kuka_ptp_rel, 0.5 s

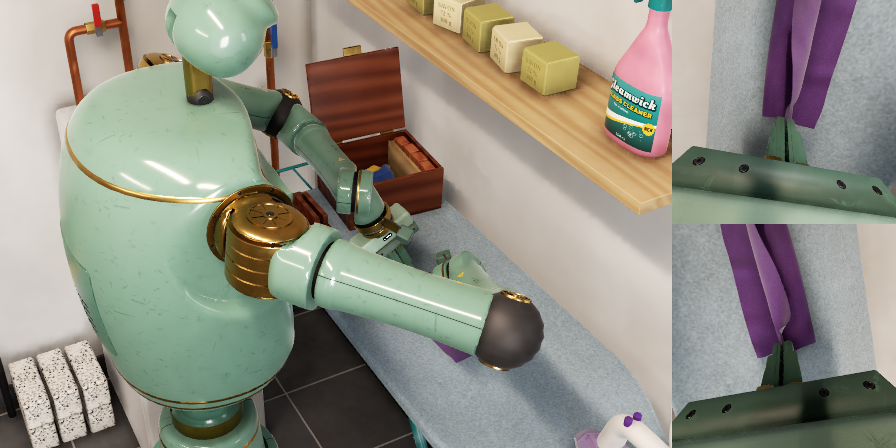R joints 87 49 -116 118 -145 50 -22, 428 -155 925, 33 31 -89, 93 6 37, 2. L joints 61 27 -90 117 61 -102 35, 412 45 928, 46 -11 -88, -89 -6 -46, 2. Torso joints 403. Base. Camera -268 -1173 2016, 33 75 -58, 91 -41 -1

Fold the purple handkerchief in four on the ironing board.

R: PTP_REL {A1 -4.33, A2 0.01, A3 0.28, A4 0.79, A5 -10.49, A6 1.40, A7 4.66}
R: GRIP(4.3)
L: PTP_REL {A1 -3.39, A2 -0.85, A3 -2.74, A4 0.02, A5 -8.27, A6 -1.00, A7 3.55}
L: GRIP(0.0)
